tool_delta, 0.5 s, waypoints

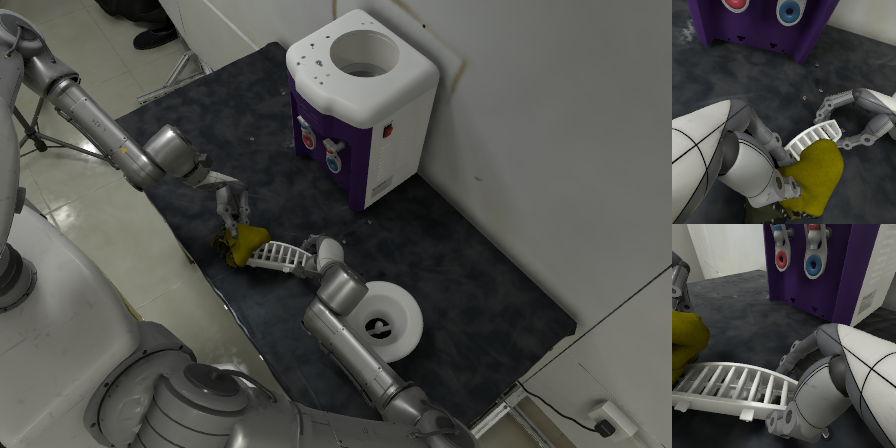R -65 1059 548, -54 82 18, 31 0 95, 40, tips 14 21 134, 25 79 136, 7 77 135, -11 73 131. L -200 984 589, 26 63 -73, -56 -52 -65, 8, tips 15 -29 136, 24 -52 135, 6 -54 137, -11 -49 130. Base. Camera 1088, 1 85 52, 100 -1 0

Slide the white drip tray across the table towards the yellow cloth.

R500500500500500501485t501519496i499489498m500495499r500497499 L520485487483546502492t506454481i495520490m499514493r500501499 B500500500
